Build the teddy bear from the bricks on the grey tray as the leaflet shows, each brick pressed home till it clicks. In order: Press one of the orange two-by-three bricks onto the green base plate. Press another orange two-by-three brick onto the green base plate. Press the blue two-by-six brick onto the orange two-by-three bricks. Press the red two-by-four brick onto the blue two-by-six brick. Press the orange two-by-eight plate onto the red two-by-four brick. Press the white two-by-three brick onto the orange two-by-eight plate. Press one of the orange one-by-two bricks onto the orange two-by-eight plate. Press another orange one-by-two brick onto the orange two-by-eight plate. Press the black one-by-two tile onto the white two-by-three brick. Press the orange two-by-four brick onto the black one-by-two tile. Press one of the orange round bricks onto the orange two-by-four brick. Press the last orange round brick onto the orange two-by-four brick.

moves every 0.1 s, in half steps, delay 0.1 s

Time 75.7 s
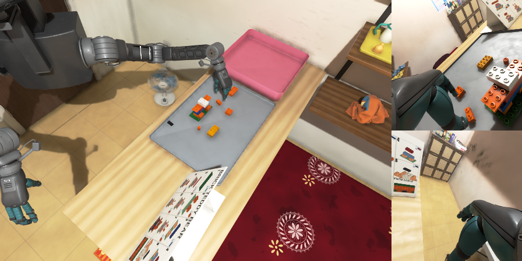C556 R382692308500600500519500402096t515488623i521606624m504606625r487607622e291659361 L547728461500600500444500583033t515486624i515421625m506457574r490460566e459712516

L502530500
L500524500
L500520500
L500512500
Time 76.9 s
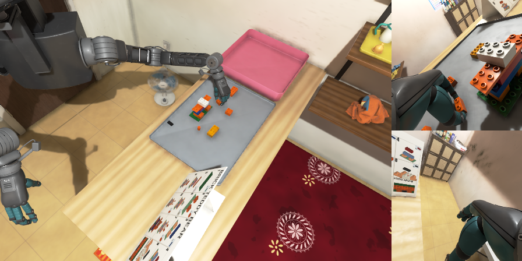C556 R381692308500600500519500402096t515488623i521606624m504606625r487607622e291659361 L548743462500600500446501584016t515475625i515432626m506457574r490460566e456716515

Lt500492498i501510497m500500498r500500498
Lt501485495i502517494m500500497r500500497
Lt502482495i503517495r500500497
Lt502480495i503518495m500500497r500500497
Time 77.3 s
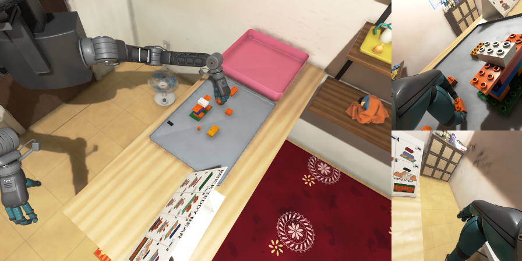C556 R381692308500600500519500402096t515488623i521606624m504606625r487607622e291659361 L548743462500600500446500584015t515475624i515434625m506457572r490460564e456716516

Lm500500497r500500497
L500490500m500500497r500500497
L500470500i502519494m500500497r500500497
L500444500
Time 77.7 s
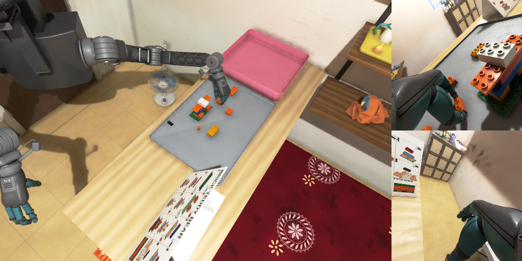C556 R381692308500600500519500402096t515488623i521606624m504606625r487607622e291659361 L548741462500600500446500584014t515474624i516433626m506457568r490460560e456716516

L500420498t502482495m500500497r500499497
L490406492502492500500
L474402487502482500500m500500497r500499498
L451414477500472500500
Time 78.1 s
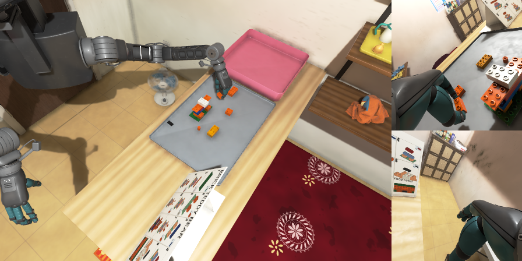C556 R382692308500600500519500402096t515488623i521606624m504606625r487607622e291659361 L546725461501600500443500582015t515474624i515433625m506457565r490459557e459712517

L429438466500466500500t501482495m500499498r500499499
L421464462500466500500
L425486464500472502500
L445504473498482502500e476510511
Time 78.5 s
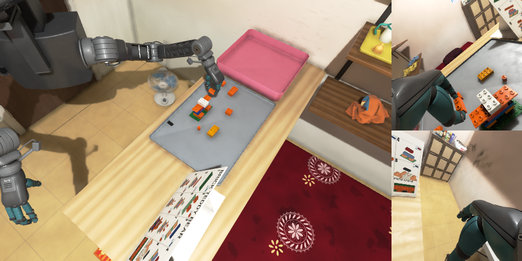C556 R381692308500600500519500402096t515488623i521606624m504606625r487607622e291659361 L533714455501600501426501567015t515474624i515433625m506456563r490458556e455712519

L468520483500490500500
L486524492500496500500
hold
hold
